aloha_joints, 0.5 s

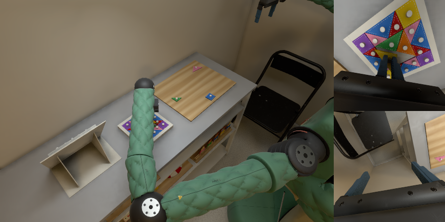R joints 120 55 -92 103 -68 108 -129, 698 -324 307, 0 0 -100, 0 100 0, 110. L joints 116 79 -109 114 97 -93 1, 637 515 53, 0 0 -100, 56 83 0, 11. Torso joints 456. Camera 5 847 912, 54 -38 -75, -58 -81 -1
[2.017, 1.382, -1.907, 1.996, 1.686, -1.623, 0.012, 0.10, 2.091, 0.967, -1.602, 1.793, -1.189, 1.883, -2.259, 1.00, 0.456]

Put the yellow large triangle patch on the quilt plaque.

[2.003, 1.384, -1.910, 1.999, 1.675, -1.609, 0.013, 0.07, 2.091, 0.967, -1.602, 1.793, -1.189, 1.883, -2.259, 1.00, 0.456]
